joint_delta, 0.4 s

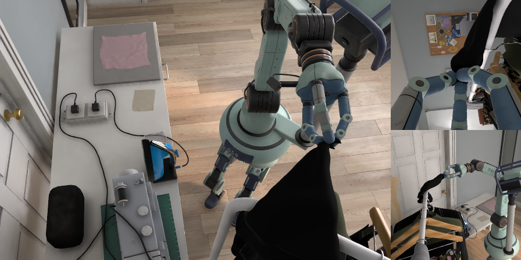R joints -34 -14 73 1 31 -150, 432 268 963, 82 57 -7, -36 42 -83, 1, tips 0 -6 146, 11 3 144, 0 8 146. Torso joints 310. Camera 846 252 1479, -46 -29 -84, -59 81 4

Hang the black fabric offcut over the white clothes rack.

R497439634505496493539t500529478i468484472m531473463
